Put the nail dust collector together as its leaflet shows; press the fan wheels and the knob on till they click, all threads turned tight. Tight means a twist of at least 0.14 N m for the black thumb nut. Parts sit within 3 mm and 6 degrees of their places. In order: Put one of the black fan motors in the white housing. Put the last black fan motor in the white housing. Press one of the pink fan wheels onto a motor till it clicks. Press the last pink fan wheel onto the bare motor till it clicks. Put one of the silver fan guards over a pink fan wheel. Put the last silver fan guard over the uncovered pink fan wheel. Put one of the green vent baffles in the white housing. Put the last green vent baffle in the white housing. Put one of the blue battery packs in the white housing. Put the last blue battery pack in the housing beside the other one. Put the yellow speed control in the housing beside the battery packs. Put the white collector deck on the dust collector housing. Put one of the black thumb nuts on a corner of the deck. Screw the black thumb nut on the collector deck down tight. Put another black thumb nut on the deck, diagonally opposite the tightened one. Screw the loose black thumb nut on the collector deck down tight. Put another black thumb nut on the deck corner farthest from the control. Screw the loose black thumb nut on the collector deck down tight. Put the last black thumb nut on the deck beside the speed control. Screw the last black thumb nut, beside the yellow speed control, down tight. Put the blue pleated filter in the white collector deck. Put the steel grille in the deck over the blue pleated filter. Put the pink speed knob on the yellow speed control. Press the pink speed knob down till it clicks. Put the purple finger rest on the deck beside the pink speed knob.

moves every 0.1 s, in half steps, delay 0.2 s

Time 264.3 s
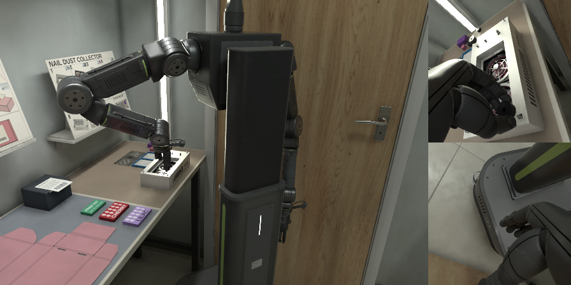C520 R588717551529582549458557429081t513490603i518589604m503590605r489590602l476588586e582596567 L458630532502600498511498401013t513475605i520449606m505450605r492464547l482465543e402548479

L500512500
L500512500500500498500
L502512500
L500512500
L500512500
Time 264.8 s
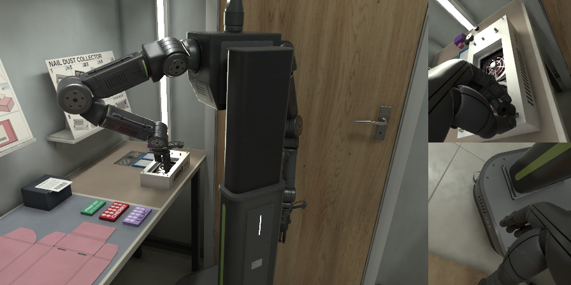C520 R588717551529582549458557429081t513490603i518589604m503590605r489590602l476588586e582596567 L458633532505600498511498401013t513475605i520449606m505450605r492464547l482465543e402548479

L502512500
L502512500
hold
hold
Lt501487496i499507498m500502500
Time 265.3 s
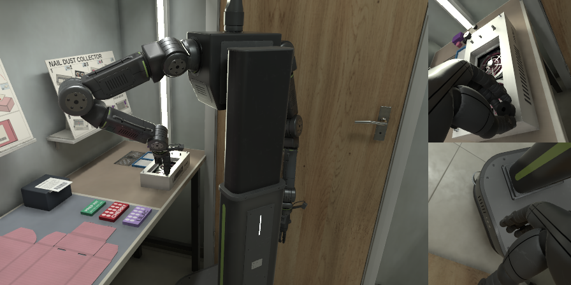C520 R588717551529582549458557429081t513490603i518589604m503590605r489590602l476588586e582596567 L458635532505600498511498401013t513476605i520449606m505451605r492464547l482465543e402549480

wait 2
L502502500502502507500t501485495i499508497m500504498
L502502500504512509500t501484495i498509497
L502502500504548509500
L500502500503588505500
L500502498500616502500e479446509
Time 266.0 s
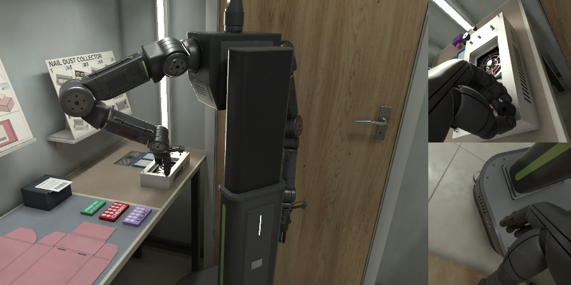C520 R588717551529582549458557429081t513490603i518589604m503590605r489590602l476588586e582596567 L458635532501600500503500400012t513475605i521450606m505451605r492464547l482465543e402549480

L499502498500626500500
L498500500500608498500
L498500501502584499500
L498500501502566499500e479478561
L498500500500558500500
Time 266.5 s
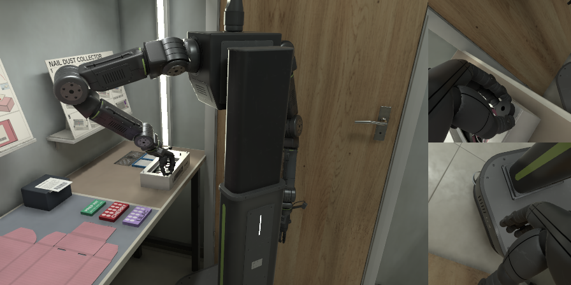C520 R588717551529582549458557429081t513490603i518589604m503590605r489590602l476588586e582596567 L458635532500600500432499426012t512474604i521449606m505450605r492464547l482465543e398540485

L496500499500556500500
L496502501500554500500
L496502501500554500500
L498502500500554500500t501488496i498512496m499507498
L498500500500556500500e498498543
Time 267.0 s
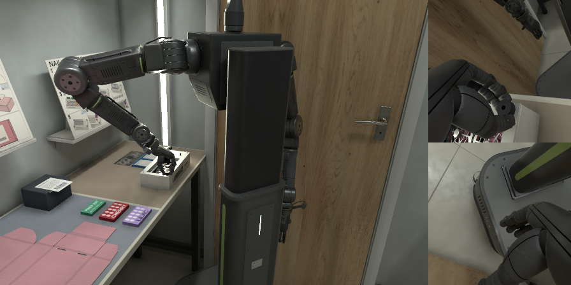C520 R588717551529582549458557429081t513490603i518589604m503590605r489590602l476588586e582596567 L458635532500600500409500459012t513473604i521447606m506449605r492464547l482465543e394536498

L498500500500564500500i498511497e500506539
L498502501500586500500e503520538
L498502500498610500500e509540539
L498500500498626500500i497513496e514554545
L496500501498632500500e519556563
